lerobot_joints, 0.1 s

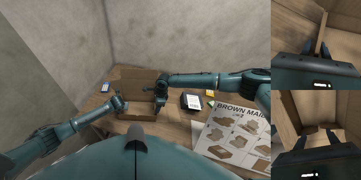R joints 78 30 -107 88 81 -67 -28, 463 -131 87, -2 1 -100, 100 -1 -2, 67. L joints 32 21 -61 89 12 -77 53, 494 107 27, 46 8 -89, -4 -99 -12, 32. Torso joints 505. Base. Head 0 48. Camera 107 0 631, 67 0 -74, 0 -100 0
{"right_j1.pos": 78.1, "right_j2.pos": 29.7, "right_j3.pos": -107.5, "right_j4.pos": 88.0, "right_j5.pos": 81.0, "right_j6.pos": -66.6, "right_j7.pos": -27.7, "right_grip.pos": 61, "left_j1.pos": 32.1, "left_j2.pos": 21.2, "left_j3.pos": -61.3, "left_j4.pos": 89.0, "left_j5.pos": 12.4, "left_j6.pos": -77.0, "left_j7.pos": 53.4, "left_grip.pos": 30, "t1.pos": 504.9, "forward.pos": 0.0, "left.pos": 0.0, "turn_left.pos": 0.0, "pan.pos": 0.1, "tilt.pos": 48.0}

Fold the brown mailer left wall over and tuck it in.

{"right_j1.pos": 79.1, "right_j2.pos": 30.2, "right_j3.pos": -107.0, "right_j4.pos": 89.8, "right_j5.pos": 81.2, "right_j6.pos": -67.8, "right_j7.pos": -26.6, "right_grip.pos": 61, "left_j1.pos": 30.6, "left_j2.pos": 22.9, "left_j3.pos": -58.9, "left_j4.pos": 90.6, "left_j5.pos": 15.6, "left_j6.pos": -72.5, "left_j7.pos": 53.4, "left_grip.pos": 20, "t1.pos": 504.7, "forward.pos": 0.0, "left.pos": 0.1, "turn_left.pos": 0.0, "pan.pos": 0.0, "tilt.pos": 48.0}
